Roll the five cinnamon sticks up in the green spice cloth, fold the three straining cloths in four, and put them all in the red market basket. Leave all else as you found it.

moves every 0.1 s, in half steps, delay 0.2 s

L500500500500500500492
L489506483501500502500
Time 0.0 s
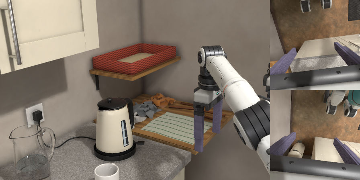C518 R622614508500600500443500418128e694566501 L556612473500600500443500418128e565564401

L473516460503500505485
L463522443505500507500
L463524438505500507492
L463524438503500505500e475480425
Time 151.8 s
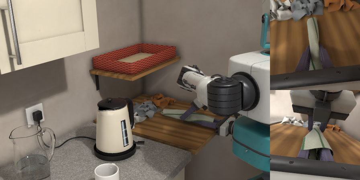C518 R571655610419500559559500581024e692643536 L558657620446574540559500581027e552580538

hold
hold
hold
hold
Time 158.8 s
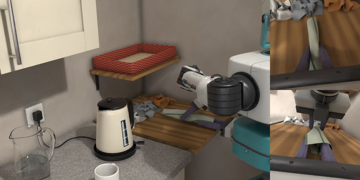C518 R576655606419501559559500581031e698641534 L558658620446574540559500581027e552580538

R528500481
R528500481
R527500479
R527498479
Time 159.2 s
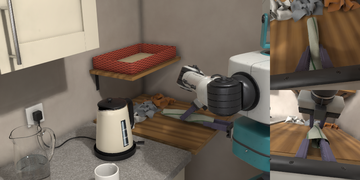C518 R583655601419501559559500581031e705638533 L558658620446574540559500581027e552580538

R529500478
R531500479
R531502479
R525500480
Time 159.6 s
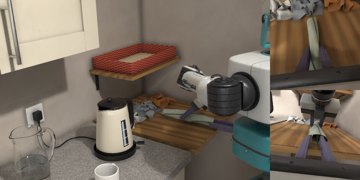C518 R589655596419501559559500581031e712634532 L558658620446574540559500581027e552580538

R513500491
R503500498
hold
hold
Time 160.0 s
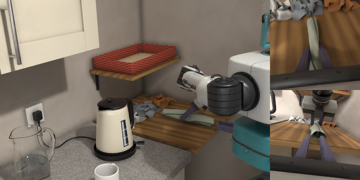C518 R594655592419501559559500581031e717630531 L558658620446574540559500581027e552580538

hold
L500500500
L502490499500502500500
L501478497
L501472497500502500500
L499468496500506500500
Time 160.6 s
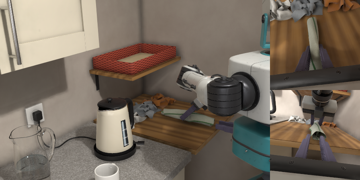C518 R594655593419501559559500581031e717630531 L558657620446574540560500580027e551579538

L496460491500514500500
L493454483500520500500
L493448478499522498500
L491444477499524498500
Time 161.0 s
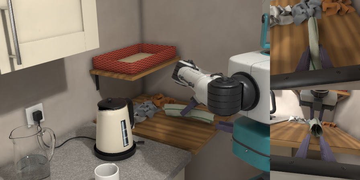C518 R594655593419501559559500581031e717630532 L558650619449574543564500577027e545573537

L489442473500524500500
L485442471500524500500
L486442473500524500500
L486442473498524501500
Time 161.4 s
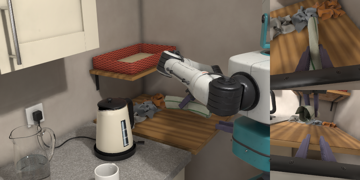C518 R594655593419501559559500581031e717630532 L556637613458574552577500564027e531562532

L486442473498524501500
L488440475499524498500e452460451
L486442480499522498500e459460451
L484440484500522500500
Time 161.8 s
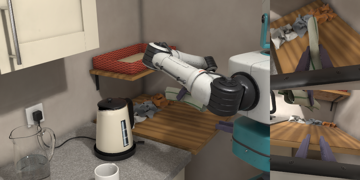C518 R594655593419501559559500581031e717630532 L553624607468574559588500548027e518553522

L483438485498522501500
L481438486498522501500
L480440489500522500500
L480440489500522500500
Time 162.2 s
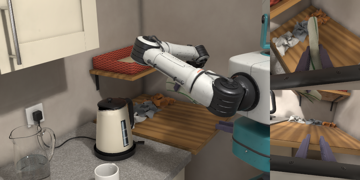C518 R594655593419501559559500581031e717630531 L549611603479574563595500532027e509546511

L480438489500522500500
L480438489500522500500e477486453
L479440490500522500500e480488456
L479440490499524498500e483492461
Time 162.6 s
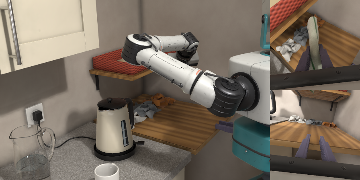C518 R594655593419501559559500581031e717630531 L545597601490574566599500515027e502543500

L479442490500524500500e484500465
L478446493500522500500e486504473
L477454494500520500500
L473458499500518500500
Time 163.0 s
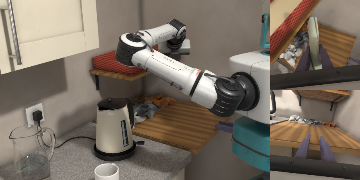C518 R594655593419501559559500581031e717630532 L540584598502574567600500497027e498541491

L471462500500516500500
L470464501500514500500
L468464503501514502500
L469464504501516502500
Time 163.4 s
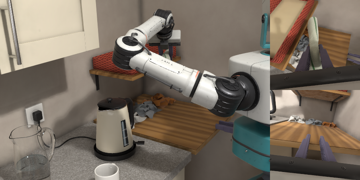C518 R594655593419501559559500581031e717630532 L534574598512574566599499483027e496542487

L467466505498516501500
L469468504500514500500
L482482502500510500500
hold
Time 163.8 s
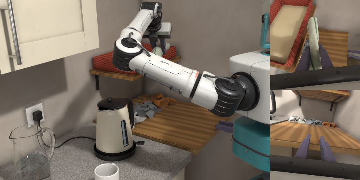C518 R594655592419501559559500581031e717630531 L527566599519574564596500472027e496543488

hold
hold
hold
hold
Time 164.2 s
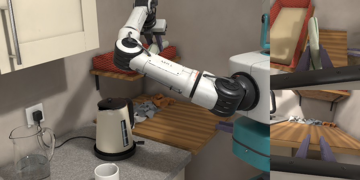C518 R594655593419501559559500581031e717630531 L525564599522574563594500467027e496543489

hold
hold
hold
B501500498
B502500496
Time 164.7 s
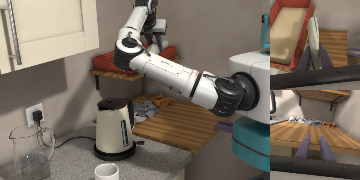C518 R594655593419501559559500581031e717630531 L525564599522574563595500467027e496543489

B503500493
B504500491
B505500489
B506500488
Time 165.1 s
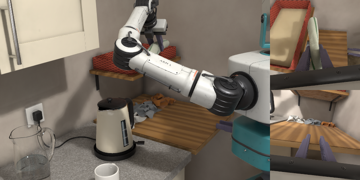C518 R596655594420501560560500580031e717630531 L526564601523574563594500466027e496543491

B507500486
B507500485
B507500484
B507500483
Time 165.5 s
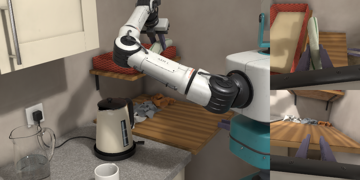C518 R599655597423501563563500577031e717630530 L530564607525574562593500462027e495543498

B507500483
B507500484
B507500485
B507500486
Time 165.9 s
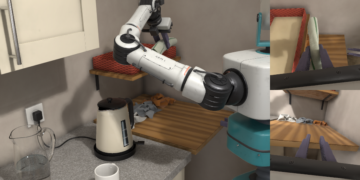C518 R603655601426501567567500574031e718630527 L535564615529574560591500458027e494543507

B506500487
B505499488
B504499490
B504500493
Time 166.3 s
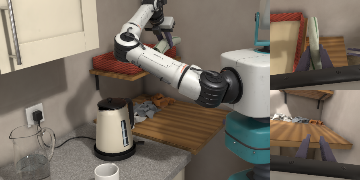C518 R607655604429501570570500571031e719630526 L539564621531574559589500454027e494543515

B503501495
hold
B500500499
B501499498
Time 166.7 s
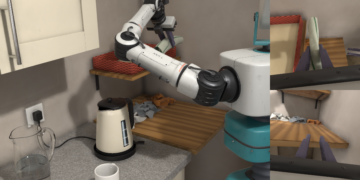C518 R609655606430501572572500570031e719630525 L541564624532574558588500452027e494543520

B501500497
hold
hold
hold
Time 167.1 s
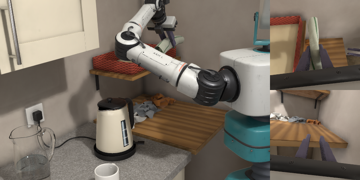C518 R610655606431501572572500569031e719630525 L542564625533574558587500451027e495543521

hold
hold
hold
hold
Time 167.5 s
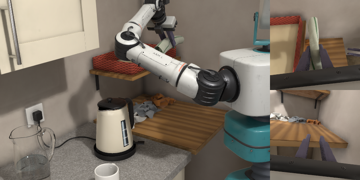C518 R609655606431501572572500569031e719630524 L542564624533574558587500451027e494543521

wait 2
L473502521
L449502542500502500500
L442506549
L443506548
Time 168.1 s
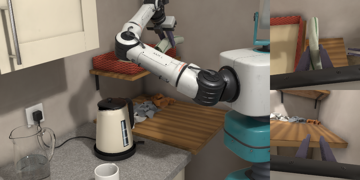C518 R610655606431501572572500569031e719630524 L540564626532574558587500452027e495544522

L447504546
L452506543501502502500
L458512541
L464518536500502500500
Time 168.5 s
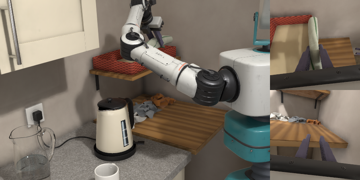C518 R609655606431501572572500569031e719630524 L527565637534575558587499450027e500545529

L469522533500504500500
L476526529501504502500
L485532517
L493538507
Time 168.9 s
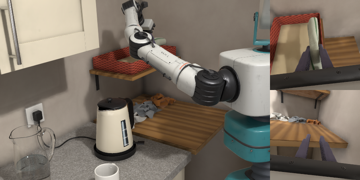C518 R609655606431501572572500569031e719630524 L519569645536575556585499447027e508547538

L496542505
L499544503
L499540503
L498538501
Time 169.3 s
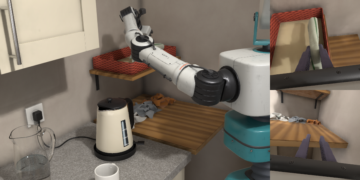C518 R609655606431501572572500569031e719630524 L518577648535575556585500447027e507551540

L500530500
L500522500
L500516500
L500514500
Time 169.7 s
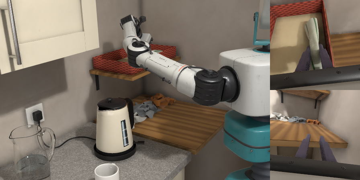C518 R609655606431501572572500569031e719630524 L518586648535575556585500447027e504555538

L500508500
hold
hold
L497500502
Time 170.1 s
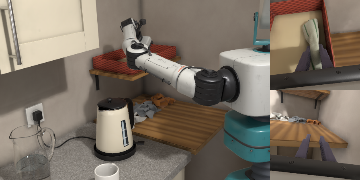C518 R609655606431501572572500569031e719630524 L517588648535575557585500447027e503557538

L493500505
L492498506
L490498507
L490500507
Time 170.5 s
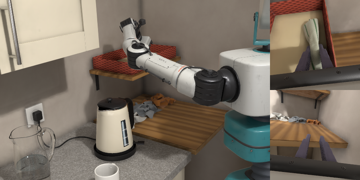C518 R609655606431501572572500569031e719630524 L517588649535575556585500447027e504557538

L492502506
L492504506
L492504506
L493502505
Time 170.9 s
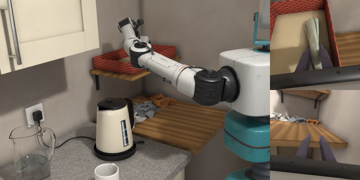C518 R609655606431501572572500569031e719630524 L515588650535575556585500447027e507556540

hold
hold
L500502500
hold
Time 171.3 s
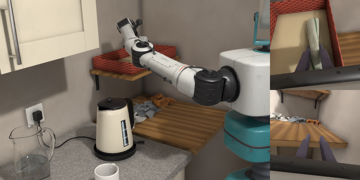C518 R609655606431501572572500569031e719630524 L514589650535575556585500447027e508556542

hold
L500502500500500500507
hold
hold
hold
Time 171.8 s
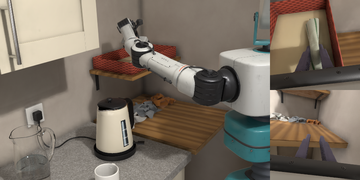C518 R609655606431501572572500569031e719630524 L514589650535575557585500447027e508556542

L498498501502500499511
L500498500
L500500500500500500515
hold
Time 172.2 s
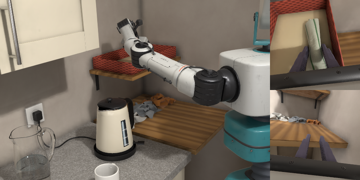C518 R609655606431501572572500569031e719630524 L513589650536574557585500447045e508557541

L500496500
L498484494
L497470488
L495462482
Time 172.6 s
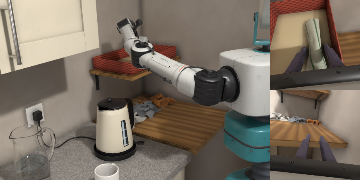C518 R609655606431501572572500569031e719630524 L513588650535574557585500447060e508557541

L498456479
L501448473
L503444466
L506438462
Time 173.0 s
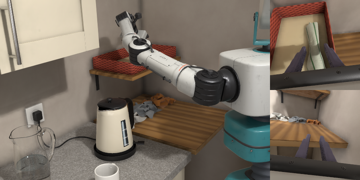C518 R609655606431501572572500569031e719630524 L513579646535574557585500447060e506553539

L507440461
L505464475
hold
hold
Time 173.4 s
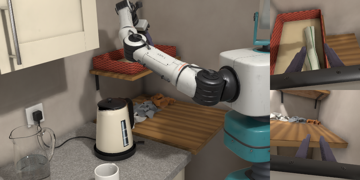C518 R609655606431501572572500569031e719630525 L514566638535574557585500447060e502548533

hold
R492488498510498490500 L517498479500492500500
R484476499518496480500 L534500457500486500497e453498438
R480472499521494478500 L539500447500484500500
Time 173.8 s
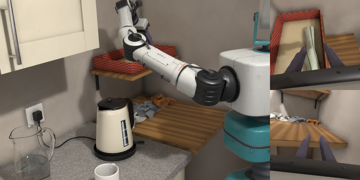C518 R609655606431501572572499569031e719630524 L514566638535574557585500448060e501547532

R480474499521494478500 L539502447499484498500
R481476501524494479500 L538504452499484498500
R480476499524494479500 L535504452499484498497
R478474500523496480500 L534504455499484498500
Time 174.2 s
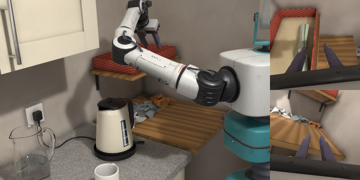C518 R605649606428501569567475570031e716633521 L523567626527574561591500459057e492546519

R478474500523496480500 L533502456500484500497
R478476500524494479500e438526445 L528504459500484500500
R481476501524494479500 L523504463499484498500
R481478504523496480500 L519512470497486499500
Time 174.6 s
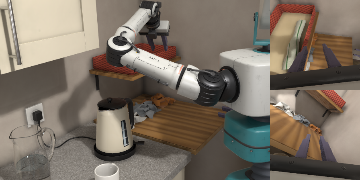C518 R601644606426501567560456567031e708637512 L529567618520574564595500470051e488545510

R481480504524496481500 L510520476497488499497
R481478504525494480500 L506526481500488500500
R478480503525494480500 L506528481500490500500
R479480505524496481500 L505530479500490500500
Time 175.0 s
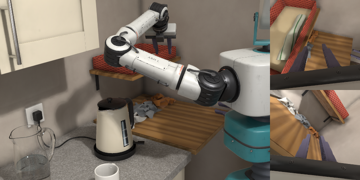C518 R597639606423500564549435559031e697641506 L533570611513574566598500481048e487544506

R481480504524496481500 L504532481499488498500
R481482504524494481500 L505534482497488499500
R479484505525494483500 L505536482498490501497e497500492
R480486506526494482500 L505538482500490500500e496502491
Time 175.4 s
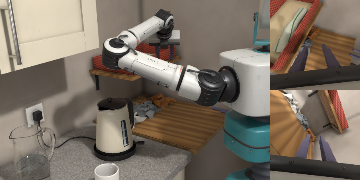C518 R592635607421501561536419546031e693643509 L534576606507574567599500490048e486546503

R479486505526494482500 L502538482500488500500e495506493
R480488506525496483500 L503540483500488500500e499506498
R481490508524496481500 L503540486500490500497
R480494509523496477500 L503536486500490500500
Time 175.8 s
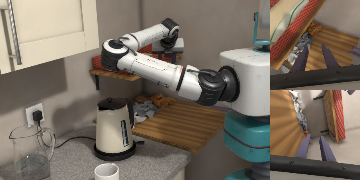C518 R587631609418500557520406528031e693644515 L535586602500574567600500500045e485547502

R477500513522496473500 L501536487500488500500
R480504516521496471500 L502536489500488500500
R481504518520496472500 L503536491498490501500
R478504517520494472500 L501534497498492501500
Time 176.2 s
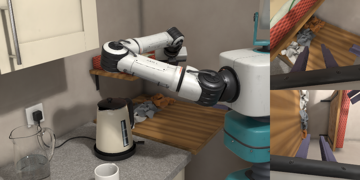C518 R582630611417505555501401511031e689646521 L535594599494574567600500508042e484548502

R478504517521494471500 L497532502500494500497
R478504517521494471500 L496530505500494500500
R480504516518494473500 L498528504499494498500
R488502511510496483500 L497518502
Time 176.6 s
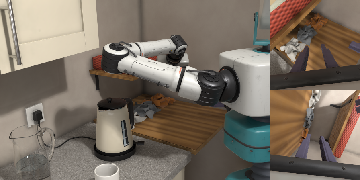C518 R577631615417515553479402495031e685647529 L535601599490574566599500514042e485550505

R497500502504498495500
hold
hold
hold
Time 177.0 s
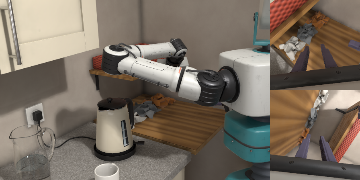C518 R575632617417520553469406487031e683646535 L535604599489575566599500517039e485552506

hold
R488502508508496487500 L499512503500496500500
R480504516517492476500 L498526504500494500500e503502512
R477506520521490471500 L495532506500494500500e503504512
R476506519521488471500 L495532506501494502500
